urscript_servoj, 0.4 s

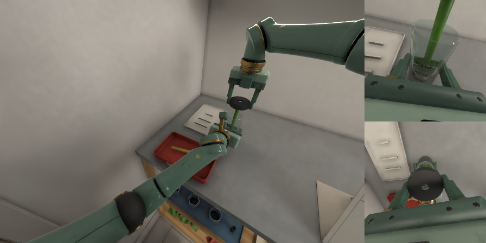R joints 125 16 -121 55 -89 104 -158, 630 -170 182, -1 1 -100, -39 -92 0, 69. L joints 48 -12 -48 75 3 -48 -138, 631 -170 53, 80 -51 -31, -54 -84 0, 61. Torso joints 264. Base. Camera 183 7 449, 77 7 -64, 9 -100 0
servoj([2.1876, 0.2726, -2.1097, 0.9631, -1.5564, 1.8083, -2.7584]) # right
rq_move(94) # right
servoj([0.8395, -0.2123, -0.8397, 1.3067, 0.0603, -0.8357, -2.4023]) # left
rq_move(114) # left
set_torso([0.264])
set_base([0.000, 0.000, 0.0000])

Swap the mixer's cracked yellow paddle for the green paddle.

servoj([2.1817, 0.2801, -2.1053, 0.9865, -1.5583, 1.7905, -2.7348]) # right
rq_move(117) # right
servoj([0.8391, -0.2123, -0.8395, 1.3080, 0.0604, -0.8361, -2.4022]) # left
rq_move(137) # left
set_base([0.000, 0.000, 0.0003])
